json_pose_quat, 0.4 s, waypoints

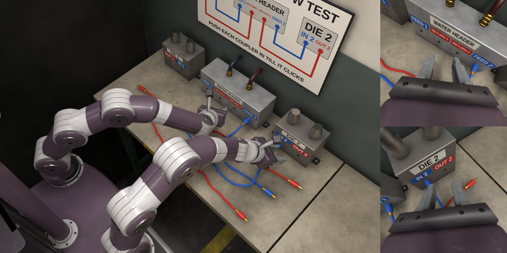R 618 -287 96, 70 -28 -65, -38 -92 -2, 42. L 612 -10 96, 71 34 -61, 43 -90 1, 44. Base. Camera 41 -517 1117, 36 43 -83, 72 -69 -4
{"right": {"position": [0.618, -0.287, 0.096], "rotation": [0.075, 0.891, -0.181, 0.410], "gripper": 0.042}, "left": {"position": [0.612, -0.010, 0.096], "rotation": [0.094, -0.875, -0.200, -0.430], "gripper": 0.044}, "base": [0.000, 0.000, 0.000]}

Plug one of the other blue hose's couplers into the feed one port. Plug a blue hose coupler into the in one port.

{"right": {"position": [0.611, -0.316, 0.096], "rotation": [0.165, 0.824, -0.361, 0.405], "gripper": 0.045}, "left": {"position": [0.599, 0.088, 0.096], "rotation": [0.188, -0.811, -0.388, -0.395]}}
